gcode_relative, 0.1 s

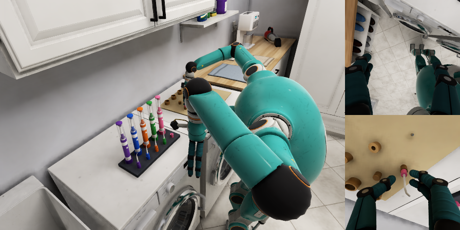R 448 -374 66, 18 9 -98, -46 89 0, 29, tips 0 -23 146, 12 23 147, -12 22 147. L 246 312 277, 0 1 -100, 0 -100 -1, 126, tips 0 75 145, 12 -74 147, -12 -74 147. Base. Camera 161 804 772, 26 -79 -55, -96 -26 -7

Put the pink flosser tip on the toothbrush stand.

T1 G91 G1 X0.0 Y-0.5 Z-4.1 A0.0 B0.0 C0.0 S29.0
